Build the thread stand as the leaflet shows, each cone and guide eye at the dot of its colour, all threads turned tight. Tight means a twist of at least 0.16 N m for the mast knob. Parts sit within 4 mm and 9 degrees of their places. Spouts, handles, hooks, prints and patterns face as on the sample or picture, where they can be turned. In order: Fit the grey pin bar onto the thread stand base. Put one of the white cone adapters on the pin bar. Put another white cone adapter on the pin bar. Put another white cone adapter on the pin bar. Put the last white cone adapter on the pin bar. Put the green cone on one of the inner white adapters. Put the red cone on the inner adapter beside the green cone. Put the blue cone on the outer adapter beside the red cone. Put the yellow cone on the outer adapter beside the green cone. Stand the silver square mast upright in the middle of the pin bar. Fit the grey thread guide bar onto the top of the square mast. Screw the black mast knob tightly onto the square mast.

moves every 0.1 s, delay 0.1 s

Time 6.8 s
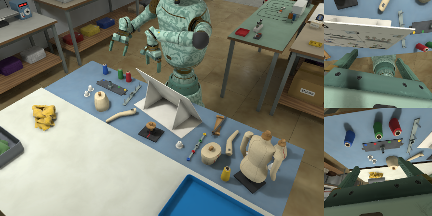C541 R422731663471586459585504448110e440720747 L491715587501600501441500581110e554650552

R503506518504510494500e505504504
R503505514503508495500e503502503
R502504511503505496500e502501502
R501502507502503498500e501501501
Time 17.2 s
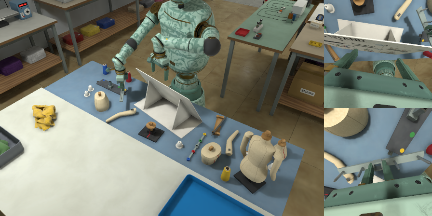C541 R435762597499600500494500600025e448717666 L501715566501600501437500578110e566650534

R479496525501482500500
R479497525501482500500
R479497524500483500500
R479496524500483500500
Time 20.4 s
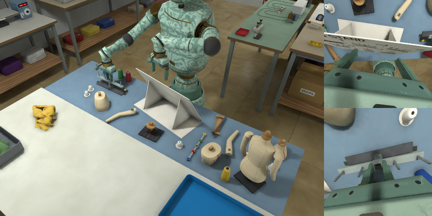C541 R408767628499600500418499557025e439720693 L501715566501600501437500578110e566650534

R500494501
hold
hold
hold
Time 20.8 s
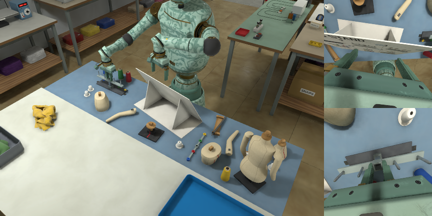C541 R408766628499600500418499557025e438720693 L501715566501600501437500578110e566650534

hold
R500499499
R500500499
R500501500
R501501500
R501501500
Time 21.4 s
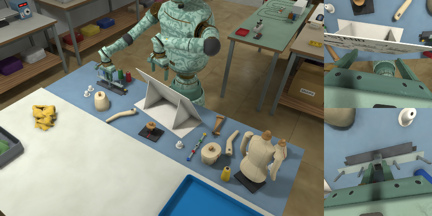C541 R408766628499600500418499557025e439720693 L501715566501600501437500578110e566650534

R501500501
hold
R500500501
R499500501
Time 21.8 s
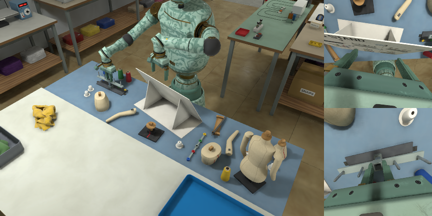C541 R408767628499600500418499557025e439720693 L501715566501600501437500578110e566650534

R499500500
hold
R501502500
R501503500
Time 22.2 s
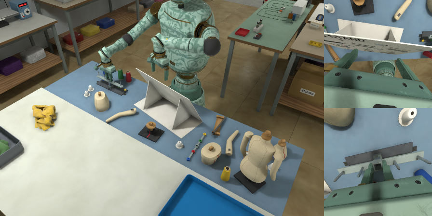C541 R408767628499600500418499557025e439720692 L501715566501600501437500578110e566650534

hold
hold
R501499500
R501495500
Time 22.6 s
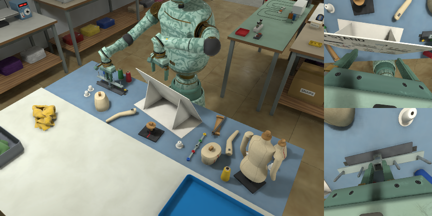C541 R408767628499600500418499557025e439720692 L501715566501600501437500578110e566650534

R501494500
hold
hold
hold
R499499500
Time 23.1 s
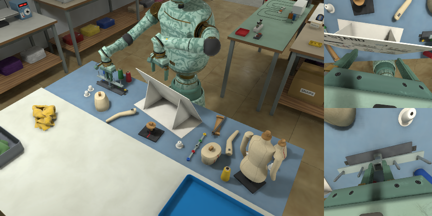C541 R408766628499600500418499557025e438719693 L501715566501600501437500578110e566650534

hold
R500500500
R500501500
hold
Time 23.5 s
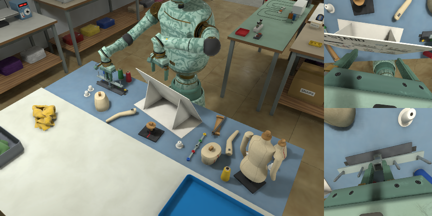C541 R408766628499600500418499557025e438719693 L501715566501600501437500578110e566650534

R501500501
R500500501
R499500500
R500500499
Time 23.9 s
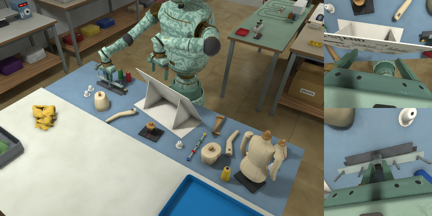C541 R408767628499600500418499557025e439720692 L501715566501600501437500578110e566650534

hold
hold
R502501500
R502502500
R501503501
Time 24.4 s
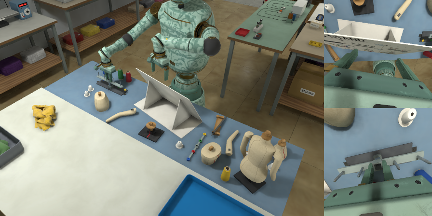C541 R408767628499600500418499557025e439720692 L501715566501600501437500578110e566650534

hold
hold
R500498501
R500494501
hold
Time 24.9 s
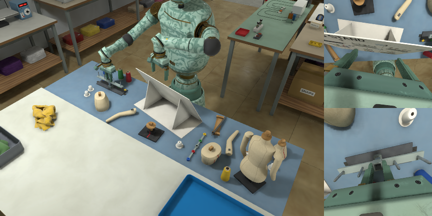C541 R408767628499600500418499557025e439720692 L501715566501600501437500578110e566650534

R501496500
hold
hold
R501499501
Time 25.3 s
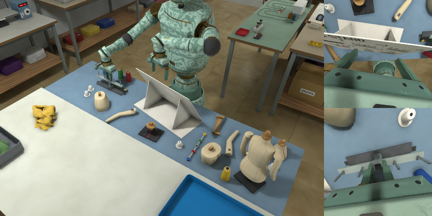C541 R408766628499600500418499557025e438719693 L501715566501600501437500578110e566650534

R502499502
R502501502
R501502502
R500501501
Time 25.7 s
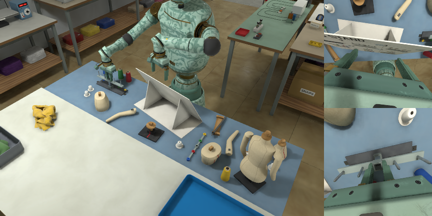C541 R408766628499600500418499557025e439720693 L501715566501600501437500578110e566650534

R499500500
R500500500
R501500500
R502499500
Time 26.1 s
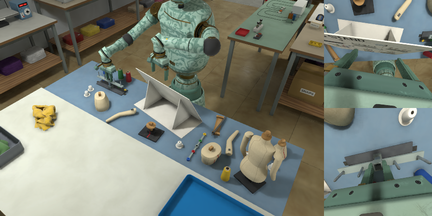C541 R408767628499600500418499557025e439720693 L501715566501600501437500578110e566650534

R502499501
R501499502
R500500502
R500501501
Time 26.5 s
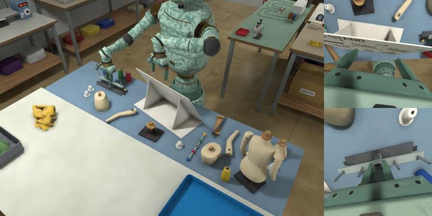C541 R408767628499600500418499557025e439720693 L501715566501600501437500578110e566650534

R501501501
hold
R501500501
hold
hold
